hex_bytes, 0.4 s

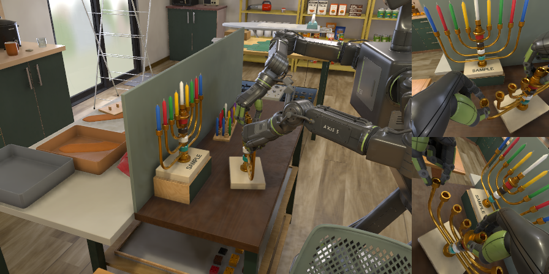R 150 510 1125, 0 100 1, -92 0 -39, 14, tips 27 31 123, 24 63 125, 5 57 123, -10 43 56, -22 42 51. L 151 509 959, 7 87 50, 99 0 -13, 6, tips 17 -31 125, 17 -60 125, 7 -45 63, -10 -43 56, -22 -42 51. Base. Camera 1542, 0 45 89, 100 0 0

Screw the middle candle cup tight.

8017FB80B8057F4542FFB7D78027FE80080080080780C809800800800800800800800800800800800800FFF800800800800800800800800800800800800800800800800800800
